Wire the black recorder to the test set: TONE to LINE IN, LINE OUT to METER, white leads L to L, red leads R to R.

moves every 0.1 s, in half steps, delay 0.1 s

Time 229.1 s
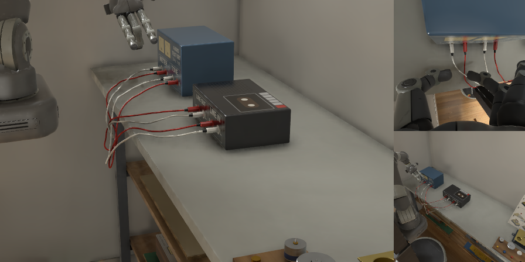C520 R448604739528595483523476406044t500466659i530624657m500533661r470624657e395508664

R464428487m500503500
R473448492
R486472494
R494488497
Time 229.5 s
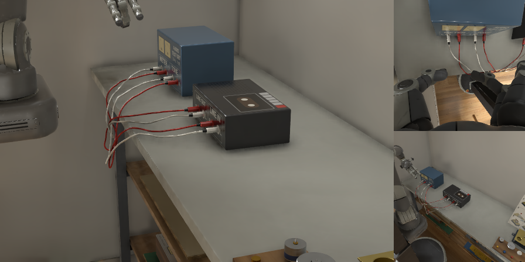C520 R442592737528595483523476406049t500463659i530624657m500535662r470625657e392503658

R499496498
hold
hold
hold
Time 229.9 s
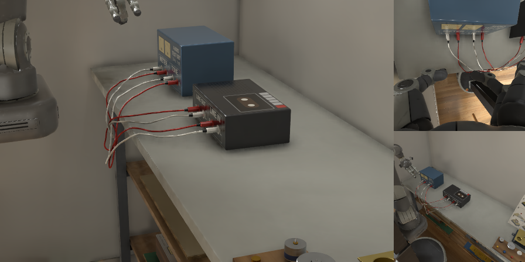C520 R441592737527595482523476406050t500462660i530624657m500536662r470625657e392503658

hold
hold
hold
hold
